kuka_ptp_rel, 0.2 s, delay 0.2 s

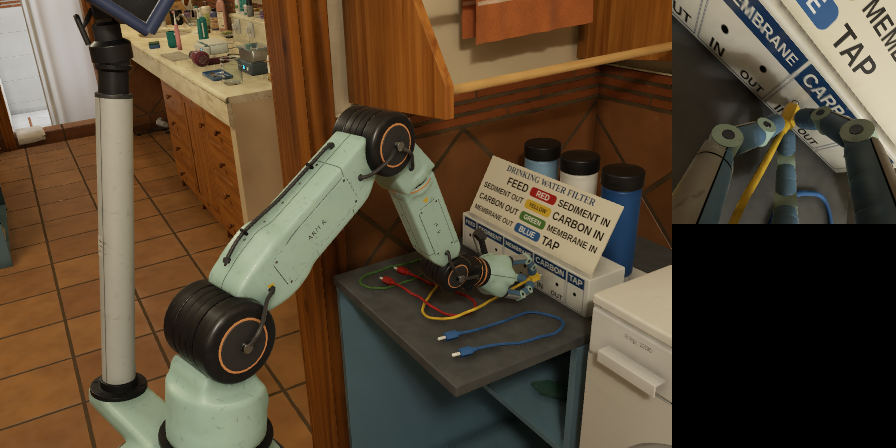R joints 0 42 102 13 -41 71, 686 -40 766, 89 -15 -43, -6 -98 20, 11, tips 0 -8 147, 17 10 146, -10 8 149. Torso joints 137. Base. Camera -432 -716 1487, 60 69 -41, 73 -68 -7

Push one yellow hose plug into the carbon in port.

PTP_REL {A1 -0.10, A2 0.06, A3 -0.30, A4 0.21, A5 0.21, A6 -0.17}
GRIP(0.0)
